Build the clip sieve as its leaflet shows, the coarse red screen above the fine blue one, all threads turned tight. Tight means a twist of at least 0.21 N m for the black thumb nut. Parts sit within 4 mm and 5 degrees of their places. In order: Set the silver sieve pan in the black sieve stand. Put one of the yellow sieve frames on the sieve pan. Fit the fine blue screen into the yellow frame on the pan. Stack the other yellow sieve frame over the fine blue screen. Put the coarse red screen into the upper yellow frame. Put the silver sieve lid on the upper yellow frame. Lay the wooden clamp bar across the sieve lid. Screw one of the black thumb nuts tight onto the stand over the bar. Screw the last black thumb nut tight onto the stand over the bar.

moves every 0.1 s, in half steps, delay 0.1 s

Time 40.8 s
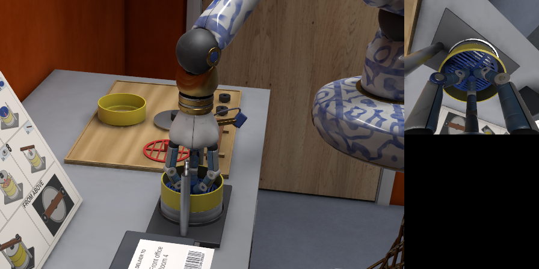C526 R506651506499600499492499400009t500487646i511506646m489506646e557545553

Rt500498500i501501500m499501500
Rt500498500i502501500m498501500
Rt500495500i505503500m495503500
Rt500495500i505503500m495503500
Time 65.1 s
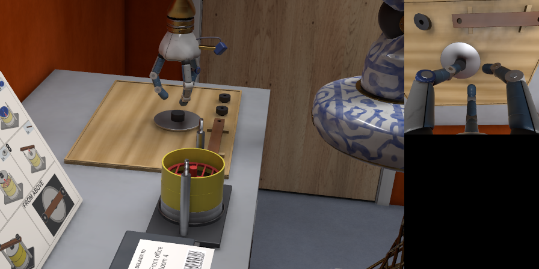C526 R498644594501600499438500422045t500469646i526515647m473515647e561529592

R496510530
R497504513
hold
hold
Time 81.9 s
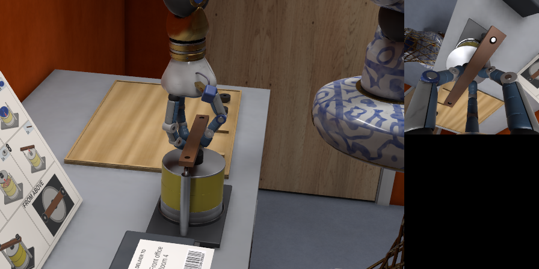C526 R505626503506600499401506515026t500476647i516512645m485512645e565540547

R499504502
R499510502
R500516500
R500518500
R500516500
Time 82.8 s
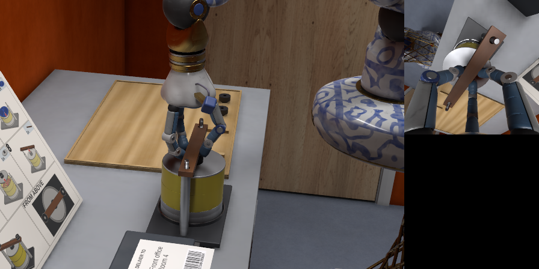C526 R505631503506600499401506514026t500475647i516512645m485512645e564541547

Rt500498499i502501500
Rt500498499i503501500m497502500
Rt500495500i506503501m492504501
Rt500494500i508503501m487505501
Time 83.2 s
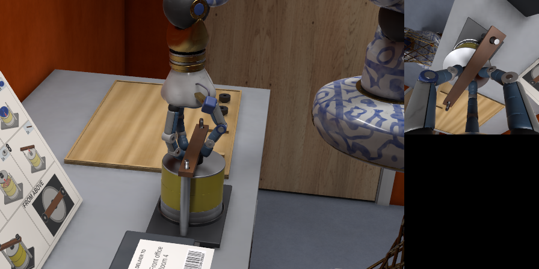C526 R505631503506600499401506514030t500473646i517513645m484512645e565541547

Rt500496500i508503501
Ri506501501m494501501
hold
hold
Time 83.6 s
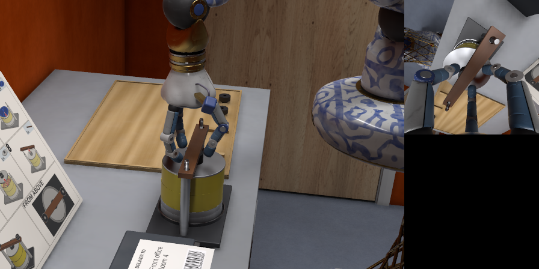C526 R505631503506600499401506514047t500468646i526516646m473517646e564541547

Ri501500500
R500498500
R500486500
R500472503t500502500i498499500m502499500
R503452515500496500500i497498499m503498499
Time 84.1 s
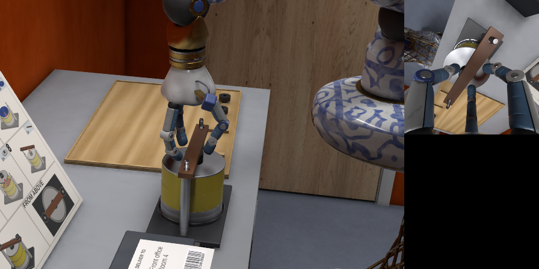C526 R505629503506600499401506514048t500468646i527516647m472516646e565541547

R506442531500488500500t500505499i493496498m507496498
R510460557498476499500t500500501i499500500m501500500
R514486578498468499500t500503499i496498499m504498499
R515498589499464502500t500500501i502501501m498501501
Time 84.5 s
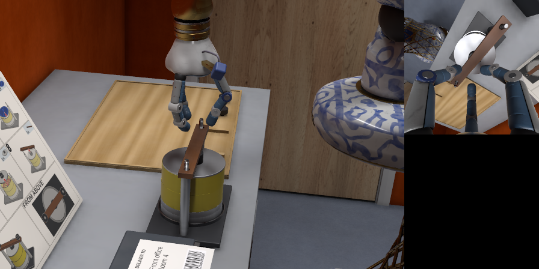C526 R506620512506600499400506501039t500471646i523514646m477514646e568534553

R515500592500462503500i502501501
R517502591499462502500
R515506589500462500500
R515510589500464500500
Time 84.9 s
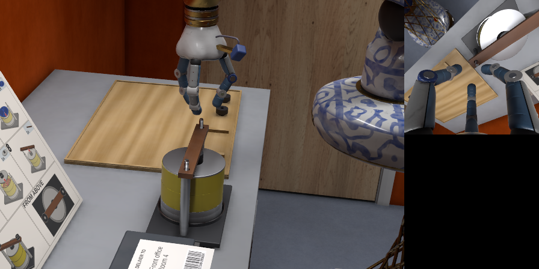C526 R510620532504600499404504472041t500471647i525514647m475514646e573524565

R515514587500464500500
R515518587502462501500
R515522587502462501500
R515526587500464500500
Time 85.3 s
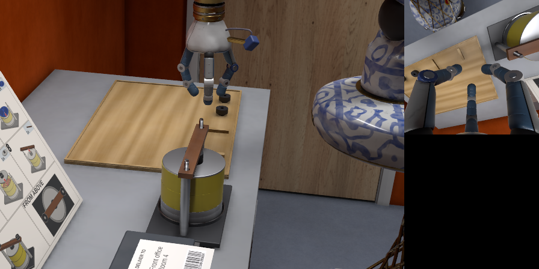C526 R513624552503600500416503446041t500471647i525515647m475514646e577520574

R515528587499464502500
R515530587499462502500
R516530585502462501500
R515530584502464501500
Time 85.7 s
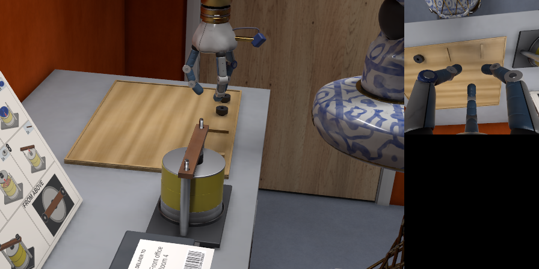C526 R517631571503600499434501425041t500471647i525515647m475514646e578518583

R515530587502462501500
R513530585502462501500
R515530584502464501500
R516530585500464500500
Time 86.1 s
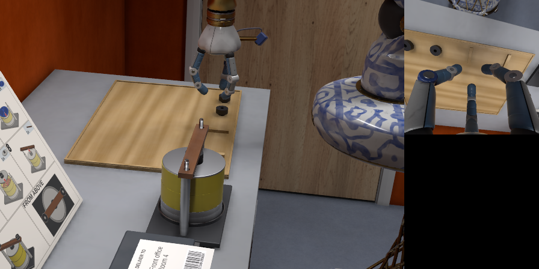C526 R520637590502600500458501409041t500471647i525515647m475514646e577518590

R516530585500462500500
R514528578500464503500
R512524568500470503500
R508516550502478501500
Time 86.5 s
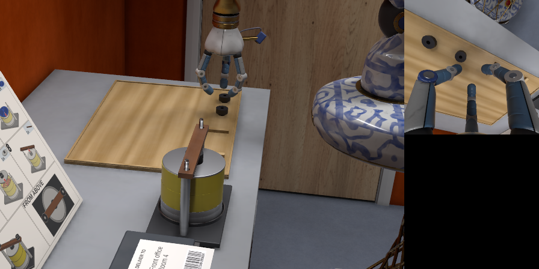C526 R523644608500600500484500401041t500471647i525515647m475514646e576519599

R505510532502486501500
R501504514
hold
hold
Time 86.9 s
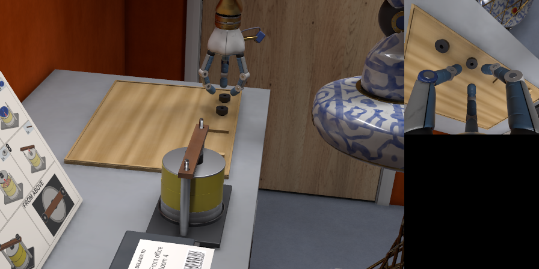C526 R524646614500600500493500400041t500471647i525515647m475514646e575520604

R500506500
R500516500e487508494
R501530498
R500542497
